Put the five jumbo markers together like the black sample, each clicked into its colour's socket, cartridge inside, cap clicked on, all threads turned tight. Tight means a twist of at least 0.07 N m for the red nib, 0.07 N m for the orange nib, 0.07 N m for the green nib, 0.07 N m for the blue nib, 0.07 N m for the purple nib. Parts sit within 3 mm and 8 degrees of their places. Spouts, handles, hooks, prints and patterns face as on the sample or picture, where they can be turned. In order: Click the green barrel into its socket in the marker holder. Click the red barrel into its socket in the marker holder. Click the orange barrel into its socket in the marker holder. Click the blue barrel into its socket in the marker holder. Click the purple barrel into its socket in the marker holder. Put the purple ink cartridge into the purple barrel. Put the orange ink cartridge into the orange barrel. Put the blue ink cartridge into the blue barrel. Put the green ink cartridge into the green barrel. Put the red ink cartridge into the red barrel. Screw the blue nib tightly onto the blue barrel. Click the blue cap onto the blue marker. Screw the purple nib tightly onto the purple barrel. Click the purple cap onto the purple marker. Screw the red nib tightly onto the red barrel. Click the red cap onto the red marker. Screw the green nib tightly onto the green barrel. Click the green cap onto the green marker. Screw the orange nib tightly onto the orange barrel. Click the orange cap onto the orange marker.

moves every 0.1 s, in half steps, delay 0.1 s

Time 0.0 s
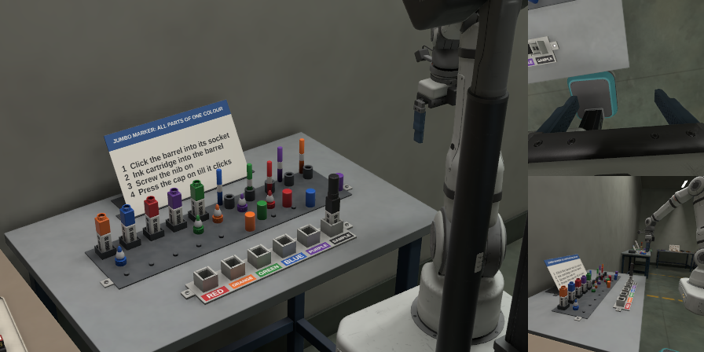C529 R592703655500600499585500552110e585601573

hold
B504500500
B514500500
B526500500
B533500500
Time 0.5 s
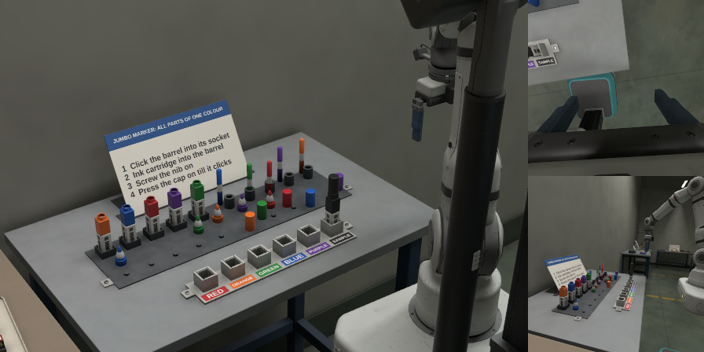C529 R590703659500600499585500552110e583601577

B532500500
B525500500
hold
hold
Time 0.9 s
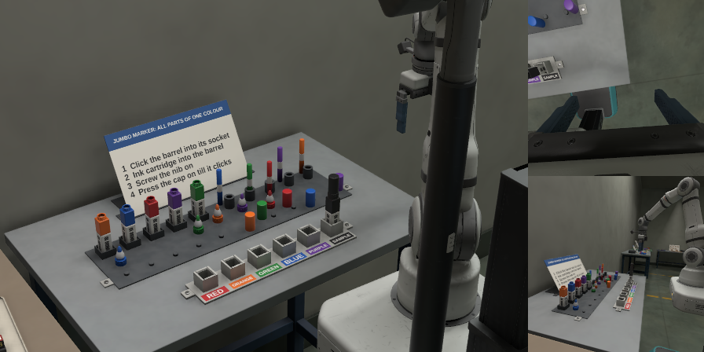C529 R584703668500600499585500552110e578601585

hold
hold
hold
hold
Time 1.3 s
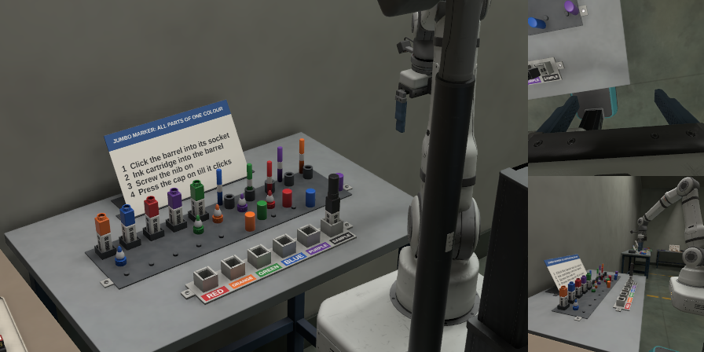C529 R584703668500600499585500552110e577601585

hold
R474502498500500500460
R446504497500500500460
R413506494500498500460
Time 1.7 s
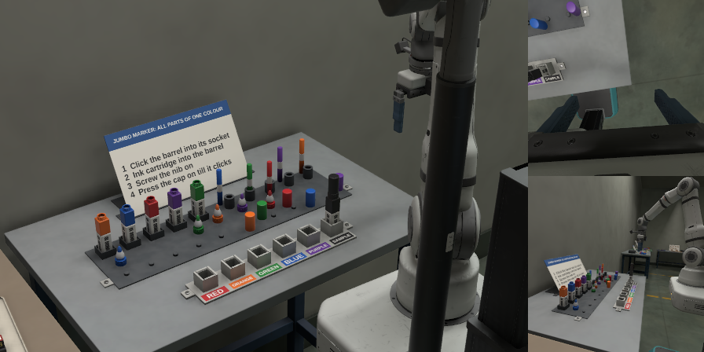C529 R580703667500600499585500552109e576600585

R396506492
R386508491500498500460
R385508489500498500460
R384508491500498503460
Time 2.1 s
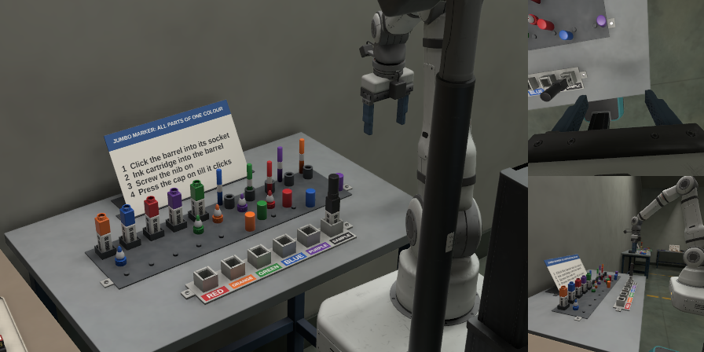C529 R558705665501600499585499553073e571601585

R385508492500498503464
R384508491
R385510489500498500500
R384510491
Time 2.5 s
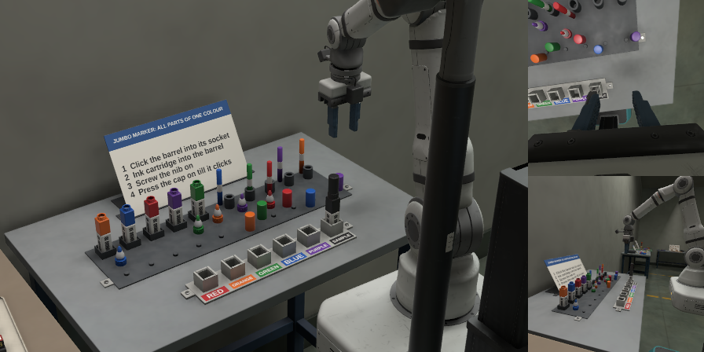C529 R535706664501600500584499554037e564602588

R385510492499496501500
R385512492
R386512491
R386514491501498501500
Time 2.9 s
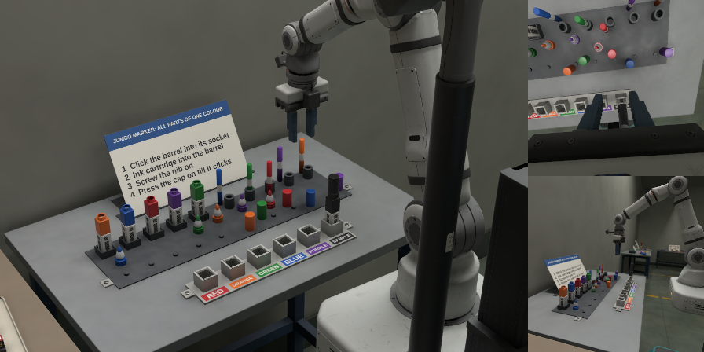C529 R512709662501600499583499556037e554605592

R386516491
R386518491
R386520491500498503500
R388522492
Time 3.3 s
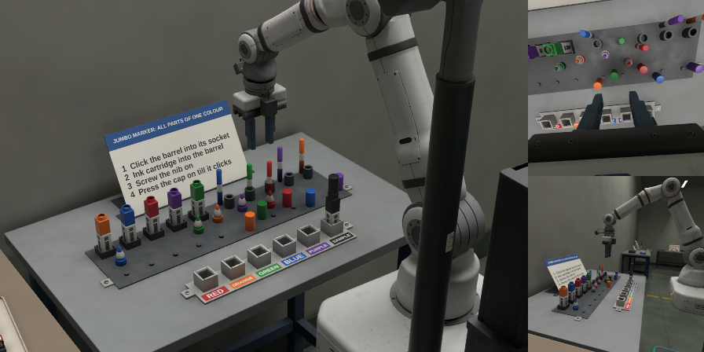C529 R489712660501600500583499557037e542610597

R388526492500498500500
R391534492500498500500
R396540492
R419542494
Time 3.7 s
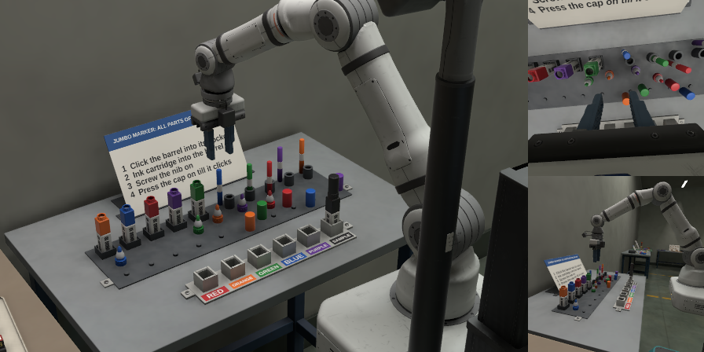C529 R467719659501600500582499558037e529619601

R442542495
R469536499500498503500
R484526499
R496512499
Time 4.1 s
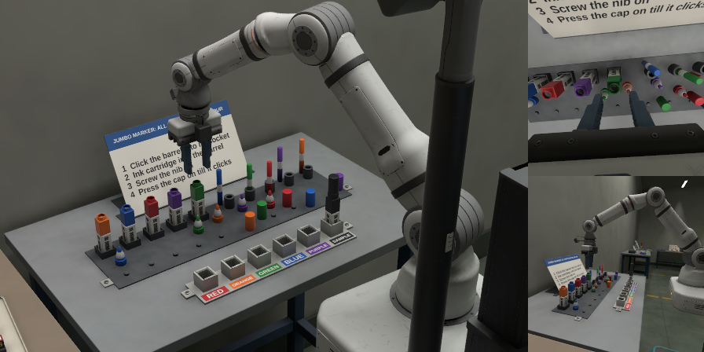C529 R459726658501600500581500558037e522625604

R499504499500500500500
hold
hold
hold
R501518499
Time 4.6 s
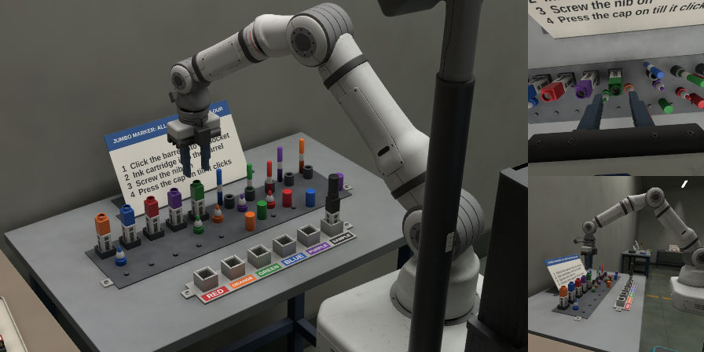C529 R459727658501600500581500558037e522625604

R501536499500502500500
R501554499
R499554501
R500548500
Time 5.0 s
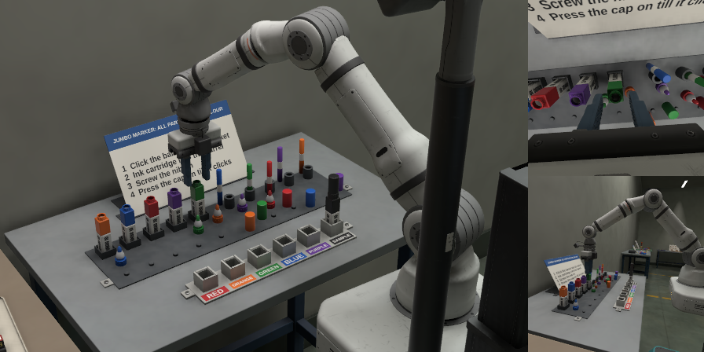C529 R459734658501600500582499558037e520627605

R500532500
R500516500
hold
hold
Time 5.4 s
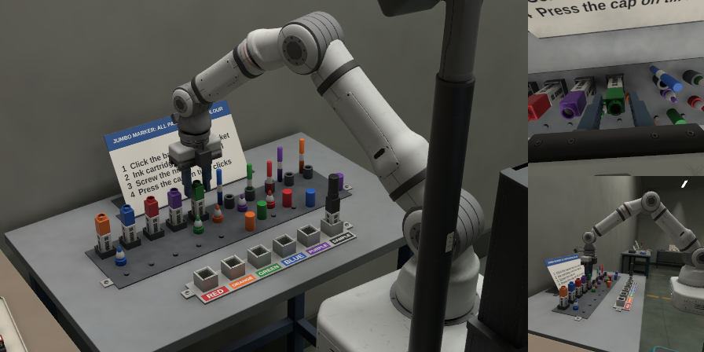C529 R459740658501600500582500558037e518630607

R500498500500500500463
hold
hold
hold
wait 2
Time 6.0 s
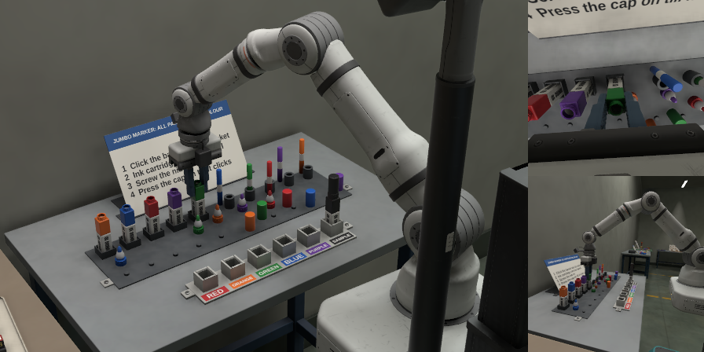C529 R459740658501600500582500558024e518630607

hold
hold
R501472499
R504444496
R513414482
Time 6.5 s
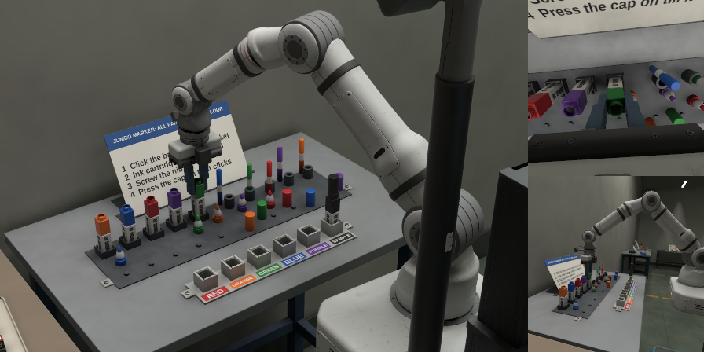C529 R459735658501600500582500558023e520628606

R527406465
R546418441
R563444422
R572470409
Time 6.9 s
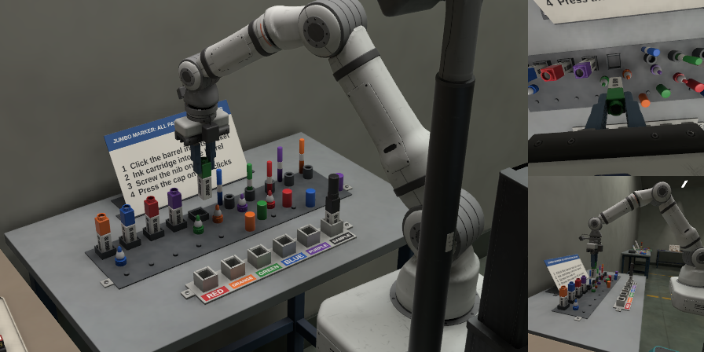C529 R467720647500600500582500558023e530615595

R574486405
R575496403
R574504405
R574516408
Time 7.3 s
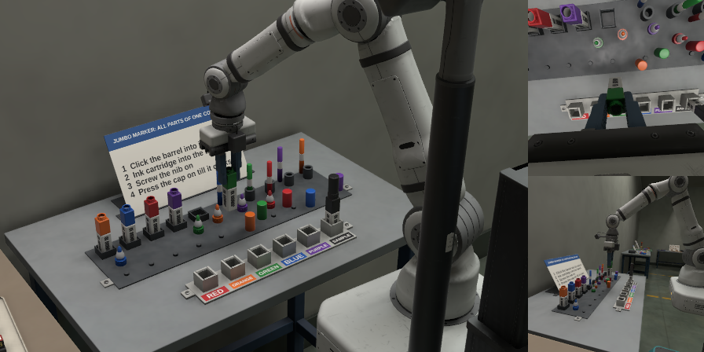C529 R482718628500600500582500558023e543605582

R570530412
R554542433
R533548455
R516542479
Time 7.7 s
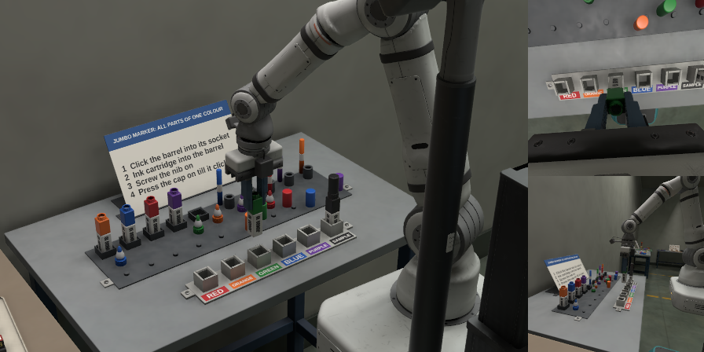C529 R493725614500600500582499558023e549602576

R507530493
R503514497
hold
hold
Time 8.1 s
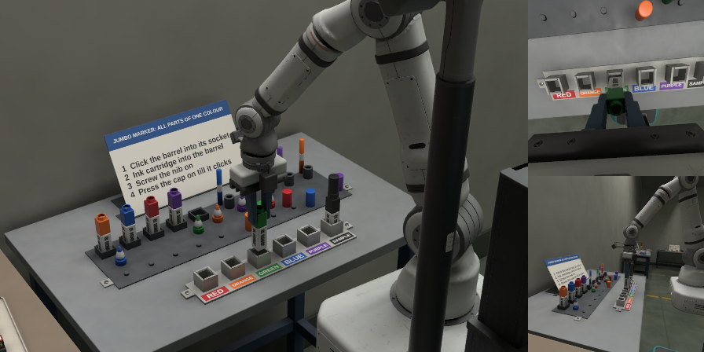C529 R494730613501600500582500558023e547603577

R500500500500498500500
hold
hold
R500512500
R500526500
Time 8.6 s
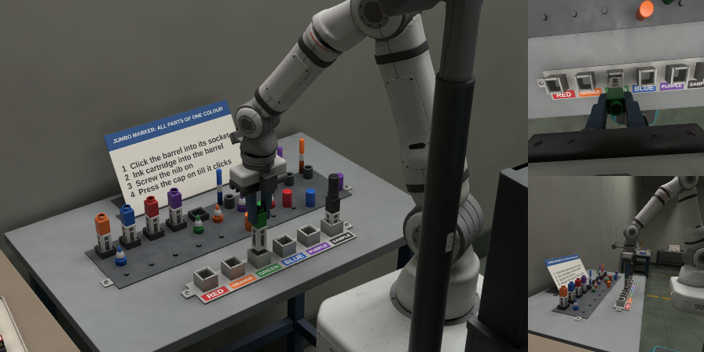C529 R494730613501600500581500558023e547603577

R500536500
R500534500
R500528500
R500524500
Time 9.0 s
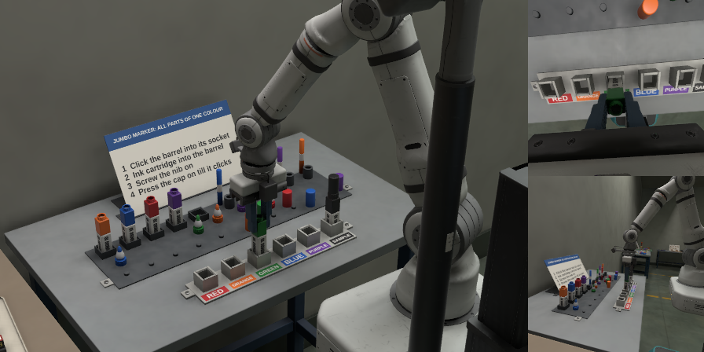C529 R494736613500600500581500558023e542605580

R500522500
R500522500
R500520500
R500518500
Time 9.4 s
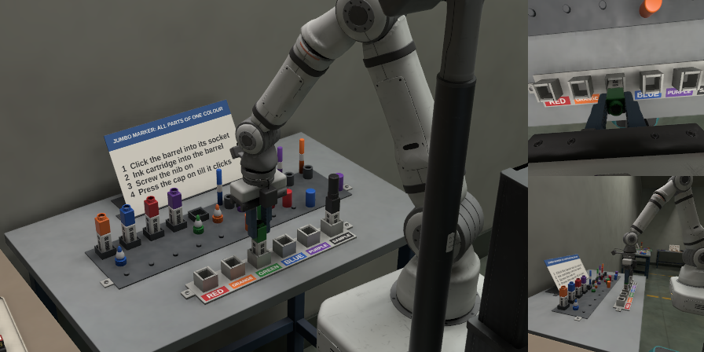C529 R494739613500600500581500558023e541606582

R500518500
R500520500
hold
hold
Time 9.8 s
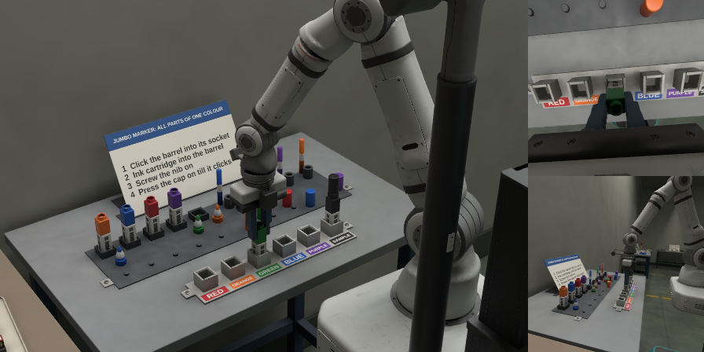C529 R494739613501600500581499558023e540606582

R500524500
R500528500
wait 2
R501514501
R501502501
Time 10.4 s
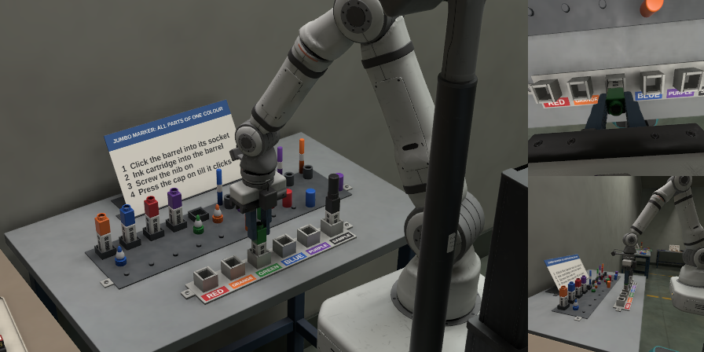C529 R494739613501600500581499558023e540606582

R501498501
hold
hold
R500496500500500500514
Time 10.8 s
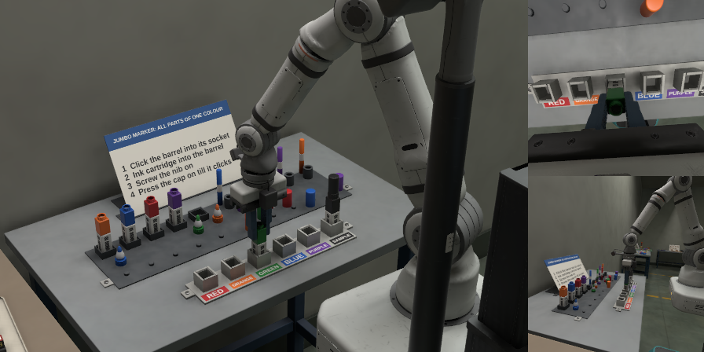C529 R494739613500600500581500558023e541606582

hold
hold
R500498500
hold
hold
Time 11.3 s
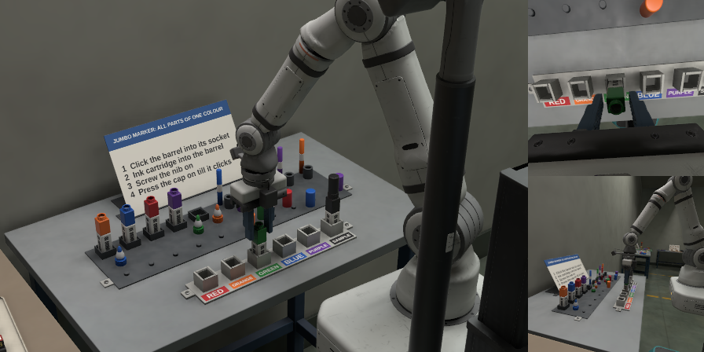C529 R494739613500600500581500558037e541606581

hold
hold
R500474500
R499448501
R486418506
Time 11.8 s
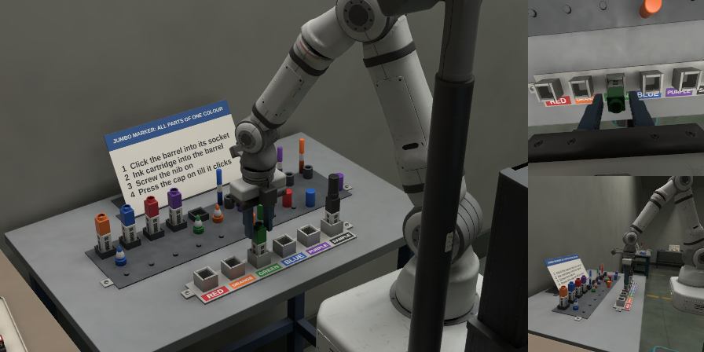C529 R494736613500600500581500558037e542605581

R469412513
R440424527
R418450539
R403476547
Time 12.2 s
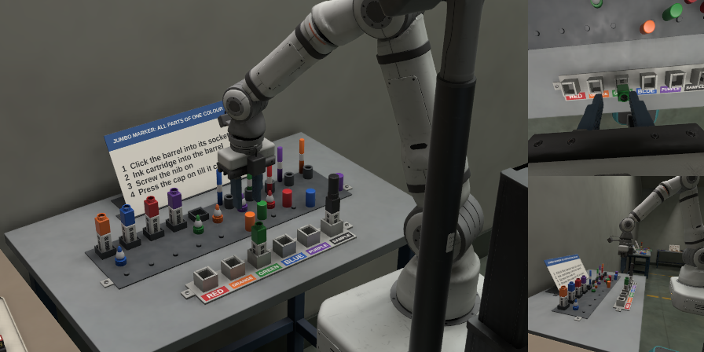C529 R483719618500600500581500558037e545603578

R399494548
R399502548
R397508547
R396510548
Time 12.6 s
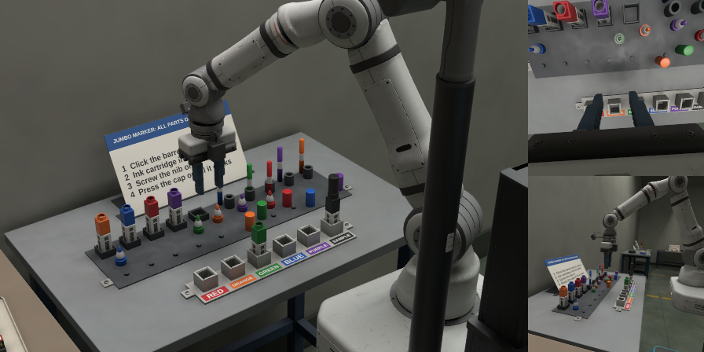C529 R463719628501600500581499558037e531612586

R397514547
R400520547
R404528545
R422532537
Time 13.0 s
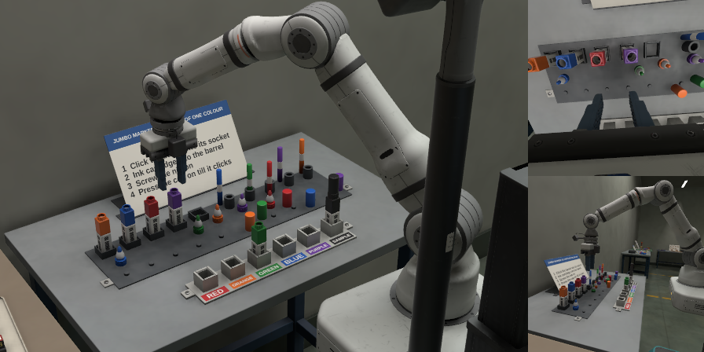C529 R445722636501600500581499558037e519621592

R443534527
R468530514
R486524506
R496514502
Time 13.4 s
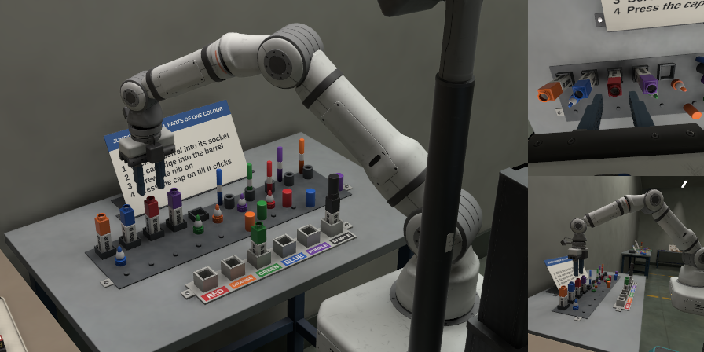C529 R435729641501600500581499558037e509633597

hold
hold
R501514499
R501528499
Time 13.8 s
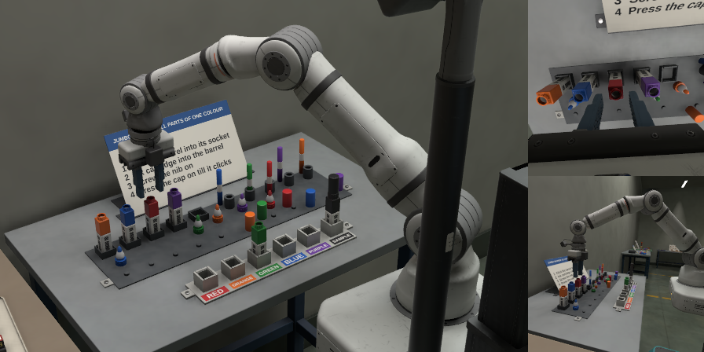C529 R435731641500600500581500558037e508634598

R500540500
R500542500
R501536501
R500526500
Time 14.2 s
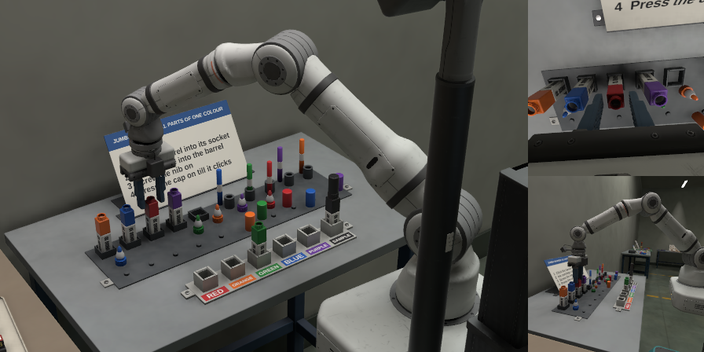C529 R435738641501600500581500558037e506636599

R500512500
hold
hold
R500500500500498500463
R500500500
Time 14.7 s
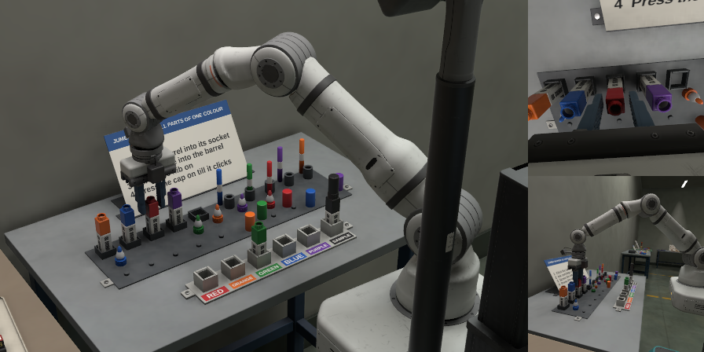C529 R435740641500600500581500558037e506637599

hold
hold
hold
hold
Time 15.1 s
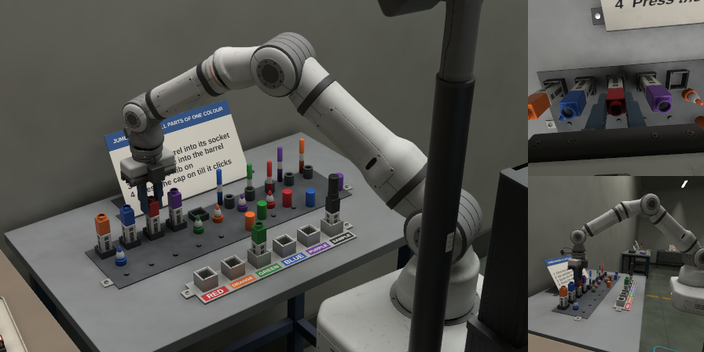C529 R435740641501600500581500559023e506638599

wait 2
R501474499
R503446497
R512416484
R524410465
